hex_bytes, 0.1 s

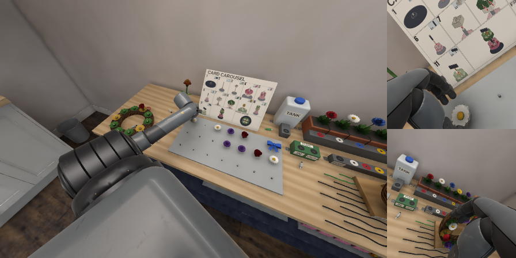R 552 229 35, 0 100 0, 71 0 71, 96, tips 17 -13 122, 29 106 123, 6 107 125, -18 107 121. L 1 585 597, 0 100 0, -35 0 -94, 48, tips 17 -15 123, 26 -79 125, 6 -79 124, -13 -40 66. Base. Head 45 50. Camera 649, 0 77 64, 100 0 0

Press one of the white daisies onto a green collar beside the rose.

8008008008008008000008008008008008008008008008008008008007F480485980080080080B800800800800800800800800800800800800800800800800800
